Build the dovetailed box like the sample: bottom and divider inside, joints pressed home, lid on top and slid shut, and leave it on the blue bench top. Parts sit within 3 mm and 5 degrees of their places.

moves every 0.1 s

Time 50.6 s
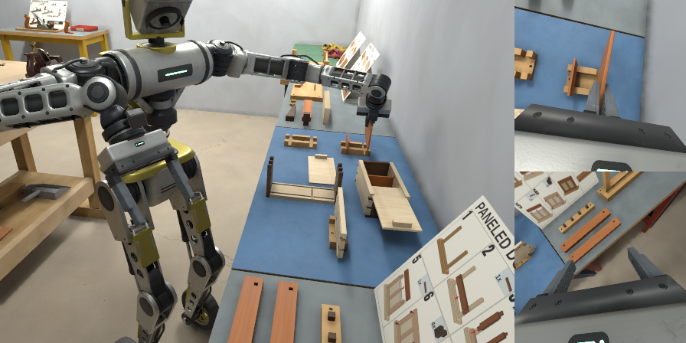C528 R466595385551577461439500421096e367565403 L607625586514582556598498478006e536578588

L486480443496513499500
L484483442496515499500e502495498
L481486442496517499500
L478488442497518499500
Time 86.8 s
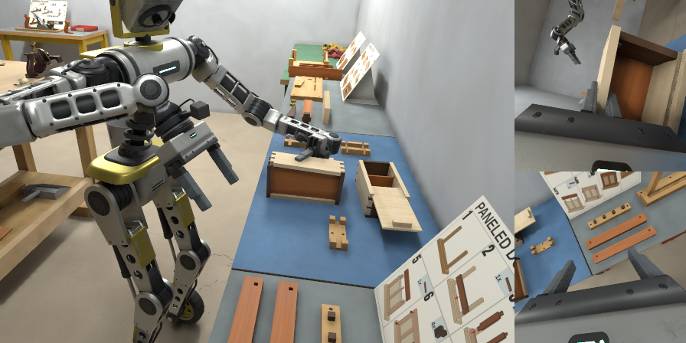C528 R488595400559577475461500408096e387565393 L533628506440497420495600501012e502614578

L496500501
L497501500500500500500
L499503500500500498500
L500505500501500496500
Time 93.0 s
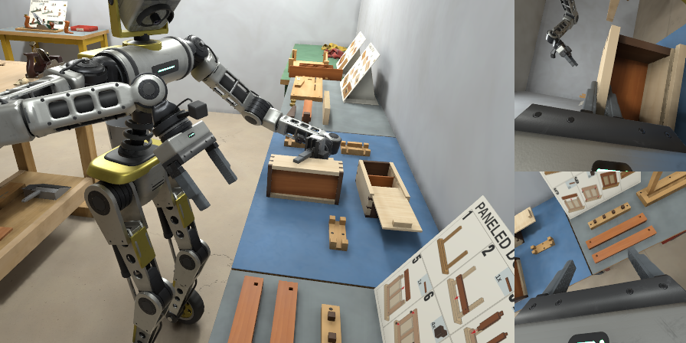C528 R487595400559576475461500408096e387565393 L533630507439501421501600500012e503614577

L500506500501500499500
L500502500500500499500
L500501500
hold
hold
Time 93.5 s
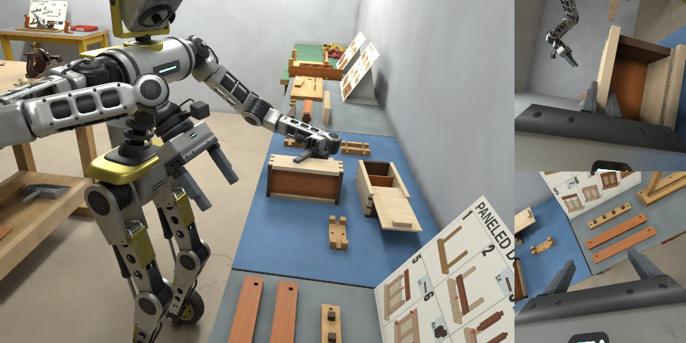C528 R488595400559577475461500408096e387565393 L533630507439500421501600500012e502614578

L500501500500500499500
L500499500
L499491500501501498500
L498482500502504495500
L495476499504509490500
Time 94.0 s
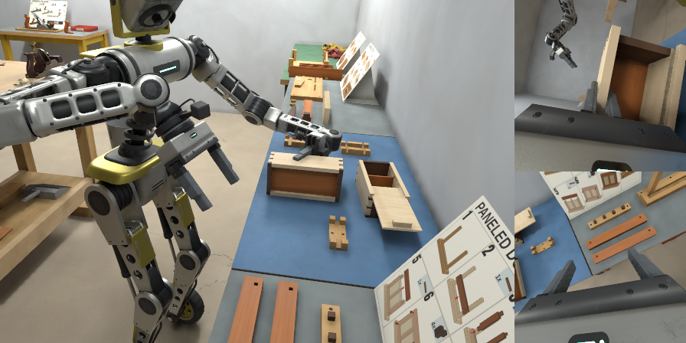C528 R488595400559577475461500408096e387565393 L532627507437504423504600502012e503613579

L491477497507514486500e516481501
L487481495509516483500
L484486493510517481500
L482492491510518481500
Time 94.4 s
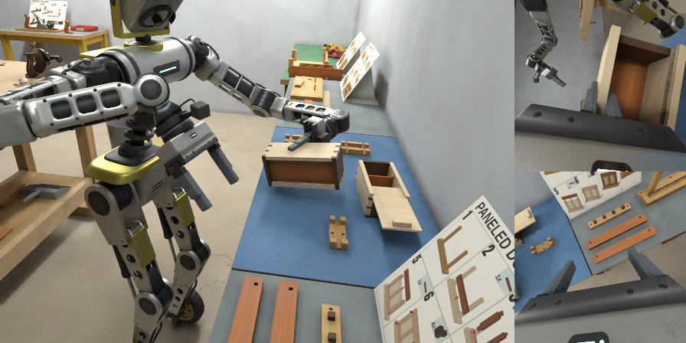C528 R488595400559577475461500408096e387565393 L527619505425530441529595512012e509605579

L482496489510518481500e514479489
L483501489510517481500e515475490
L486504491510517480500e514474488
L490507492510517480500e513474485
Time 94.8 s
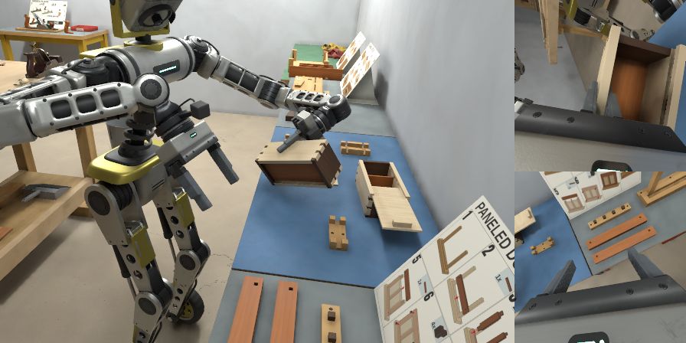C528 R488595400559577475461500408096e387565393 L520620500426559469558580514012e515596573

L494508493510517480500e513472482
L499510495510517481500e510473480
L502510497510517481500e508474479
L506512499510517480500e506476479
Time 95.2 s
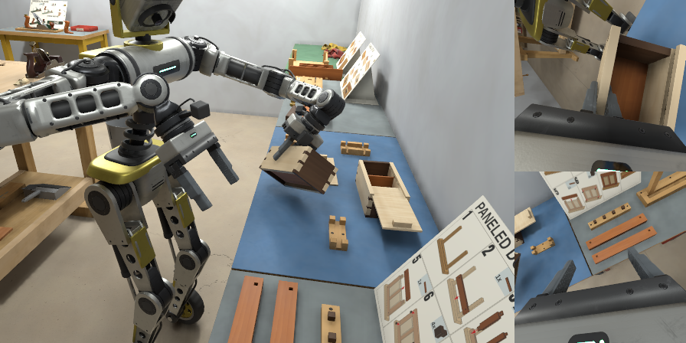C528 R488595400559577475461500408096e387565393 L519624498441581498581559507012e520584564

L510513500509517480500e504478480
L514514502509517480500e503477480
L517515504510517480500
L519516505510517480500
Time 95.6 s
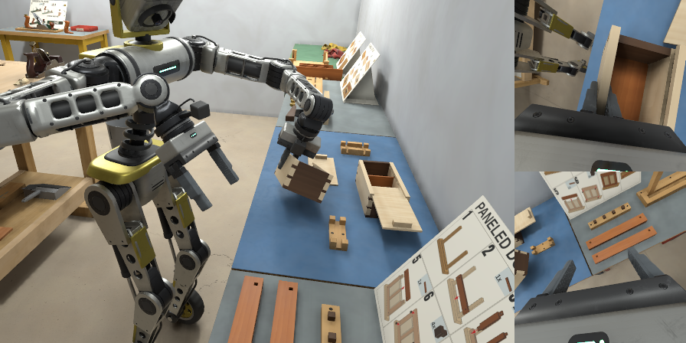C528 R488595400559577475461500408096e387565393 L524631499470593523594533491012e521575556

L519518505510517480500
L518520505510517480500
L516522504510516481500
L512521503508514484500
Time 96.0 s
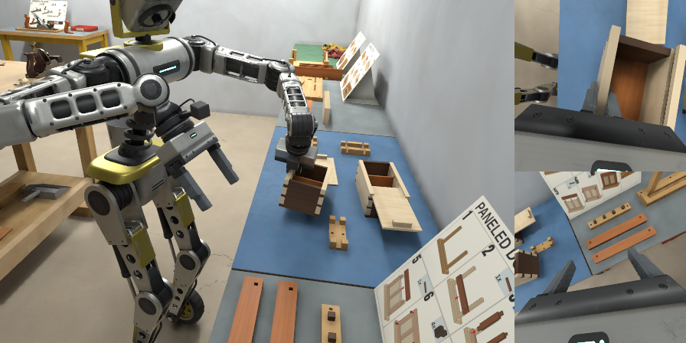C528 R488595400559577475461500408096e387565393 L531639501501592540596511472012e519575549

L507519502506511488500
L503517501503506493500
L501515500
L500508499
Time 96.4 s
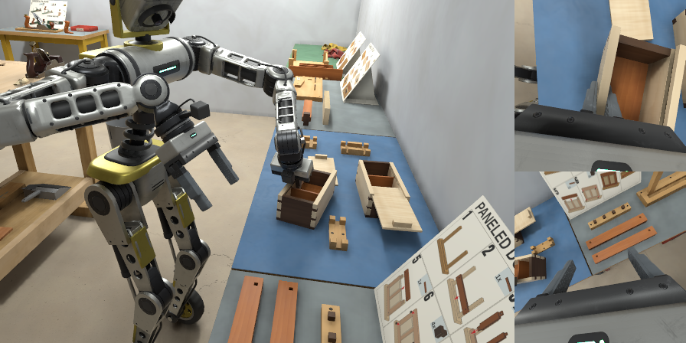C528 R488595400559577475461500408096e387565393 L534647502520586546592500460012e518579545

L499502499
hold
hold
L500499500
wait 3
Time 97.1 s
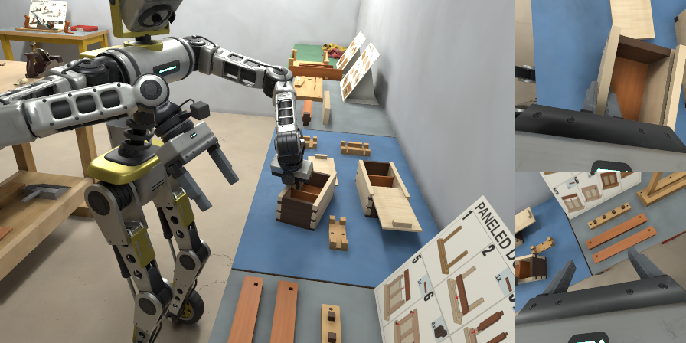C528 R488595400559577475461500408096e387565393 L534648502520587546592500460012e518579545

L500500500500500500518
hold
hold
hold
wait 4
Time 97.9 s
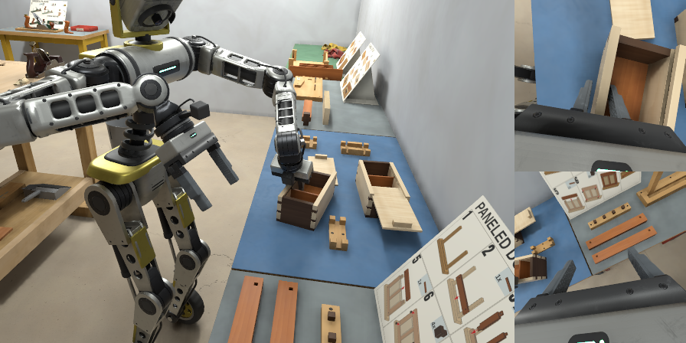C528 R488595400559577475461500408096e387565393 L534648502520587546592500460030e518579545

hold
L499500500
hold
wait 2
L497489494500500500510
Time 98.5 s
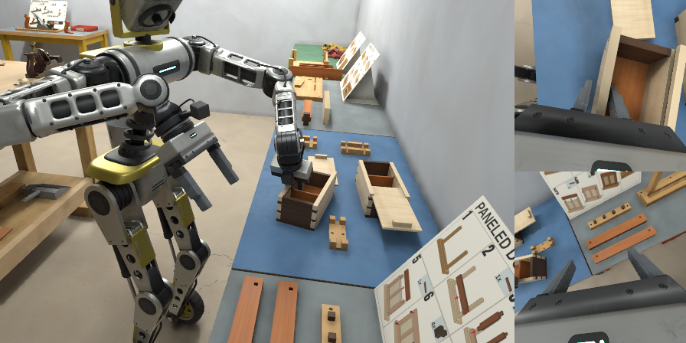C528 R488595400559577475461500408096e387565393 L534648502520587546592500460030e518579545

L494478487
L493471483e498484488
L494470486500501500500e499477488
L500475497499507500500e504476503
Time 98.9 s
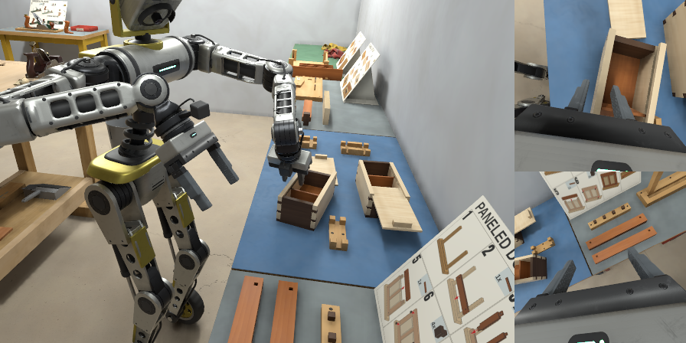C528 R488595400559577475461500408096e387564393 L531637496520587546591500460040e517572541

L508482512498515501500e509481520
L518490533498521502500e514485545
Re500501500 L525497548498524502500e513487562
L527504557499524501500e508491570
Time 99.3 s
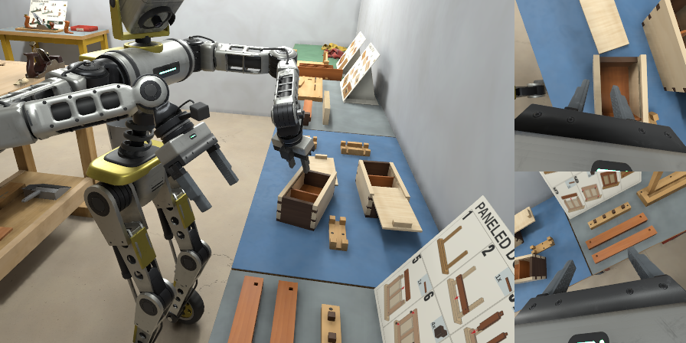C528 R488595400559577475461500408096e387566393 L538633509530588536576500436040e522565558

L527505557499522500500e501494571
L524509558499521500500e494501570
L523508559499520499500
L522508560500520499500
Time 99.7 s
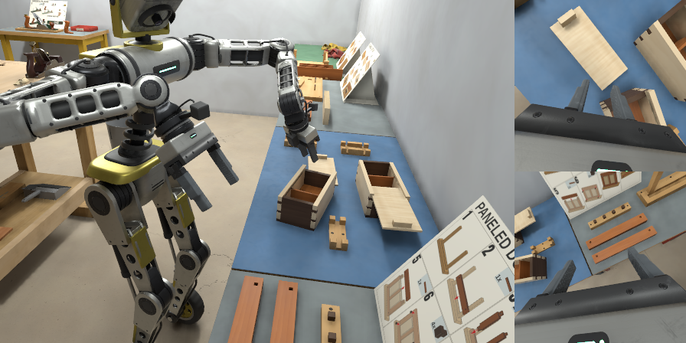C528 R488595400559577475461500408096e387565393 L549636533540589522552498415040e519564589

L520509560500520498500
L517509560501521498500
L513508560501523497500
L508507557502525497500
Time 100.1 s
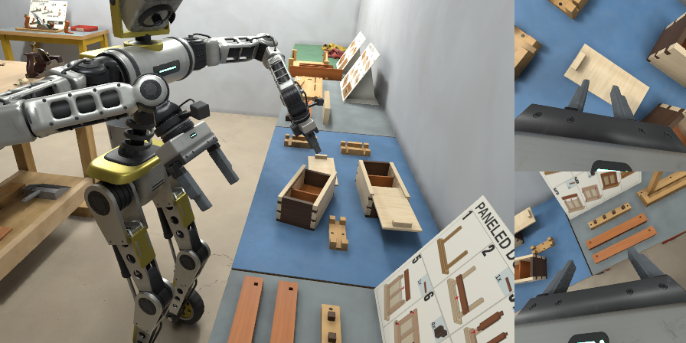C528 R488595400559577475461500408096e387565393 L556639559548587508522497402040e504565617

L504507550502526496500
L504509531502520497500
L505510513502512498500
L505507502501506499500
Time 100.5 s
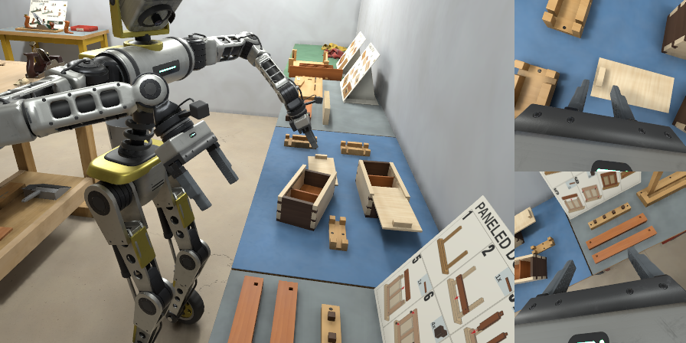C528 R488595400559577475461500408096e387565393 L558643573553585496493500400040e491566629

hold
hold
hold
L506510499
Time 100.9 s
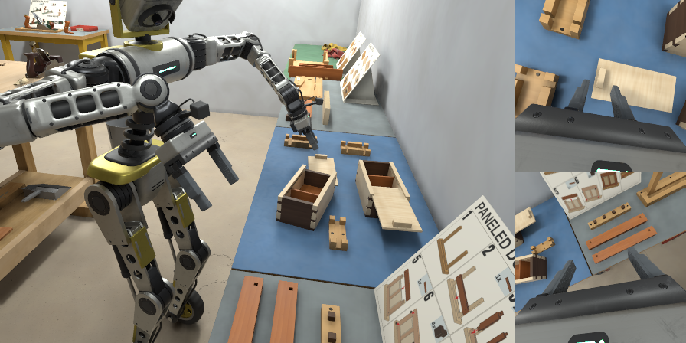C528 R488595400559577475461500408096e387565393 L558644574553585495491500400040e490566629

L511520498
L513524498
L512520498500499500500e517501486
L507512498
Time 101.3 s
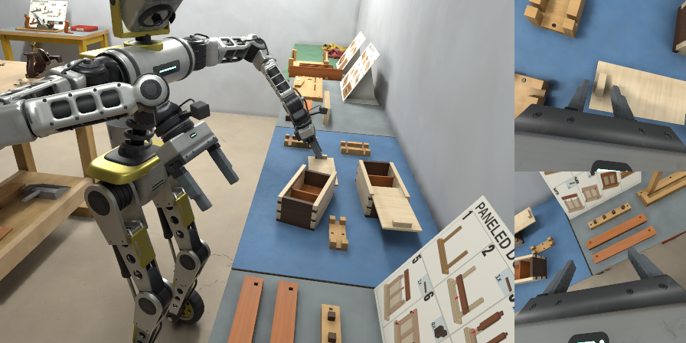C528 R488595400559577475461500408096e387565393 L563653573552585496492500400040e497567623

L503503499
hold
hold
L500500500500500500460
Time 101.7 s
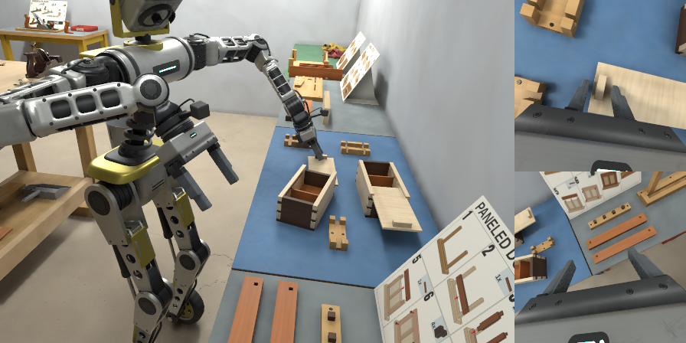C528 R488595400559577475461500408096e387565393 L564653573553585496492500400040e498567623

hold
hold
hold
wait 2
L501488500500501500500
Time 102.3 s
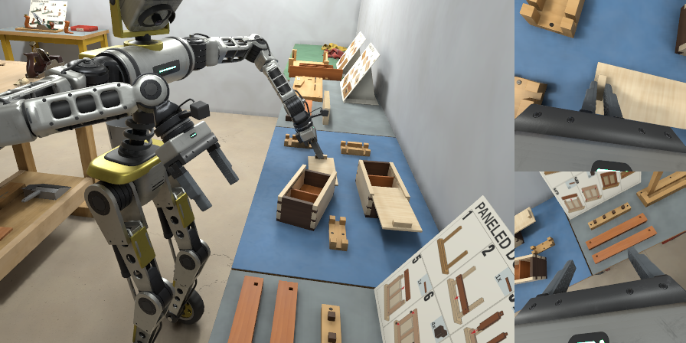C528 R488595400559577475461500408096e387565393 L564653573553585496492500400013e498567623

L504476499500503500500
L515466496500510500500
L526464494500516500500
L528470491499519500500
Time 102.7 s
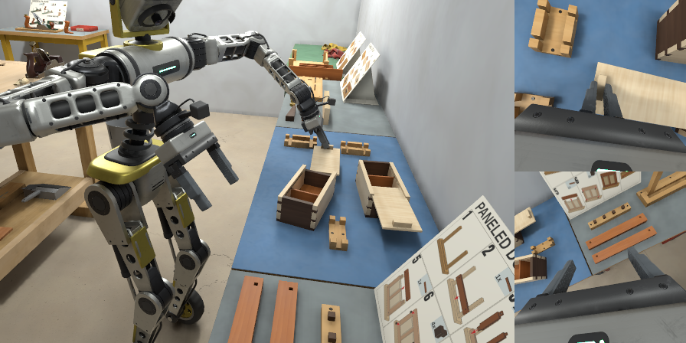C528 R488595400559577475461500408096e387565393 L570641571551585489478500402013e496564624

L522481488499518500500
L509492485500512500500
L499500484
L496502490
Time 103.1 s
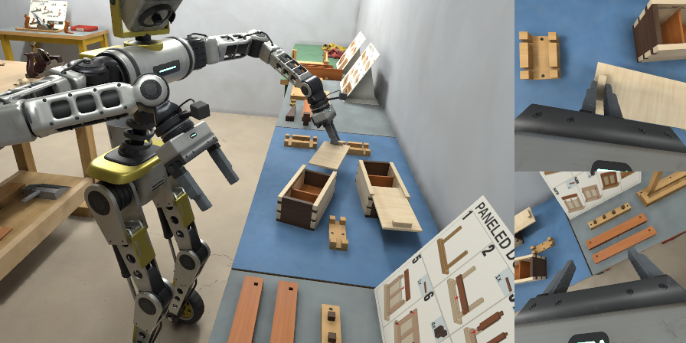C528 R488595400559577475461500408096e387565393 L575636565548585480461500408013e499563622

L498501497499501500500
L499500500
L499500500500500500500
hold
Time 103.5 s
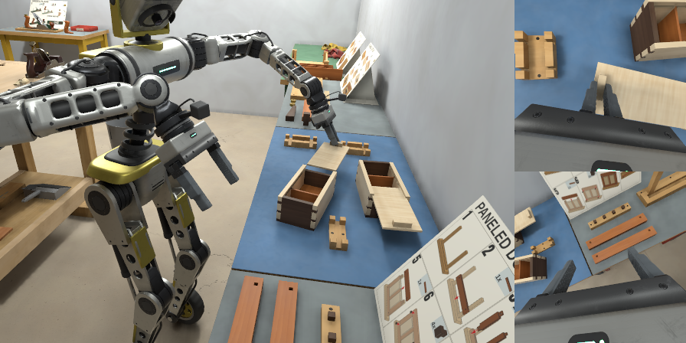C528 R488595400559577475461500408096e387565393 L574636565548585479461500408013e499563622

L500500500
L500500500
L498500496
L496500491
